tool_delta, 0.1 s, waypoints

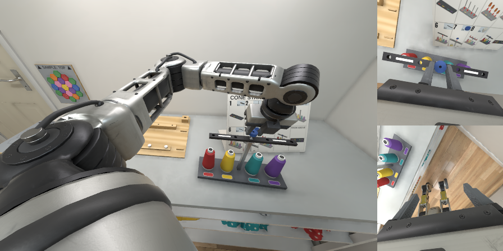R 353 160 15, 0 100 0, 65 0 -76, 110. L 224 281 325, 6 91 40, 99 0 -15, 28. Base. Head 49 38. Camera 524, 0 62 79, 100 0 0

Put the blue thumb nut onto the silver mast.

L498501502501500500472 B500500500 E498500
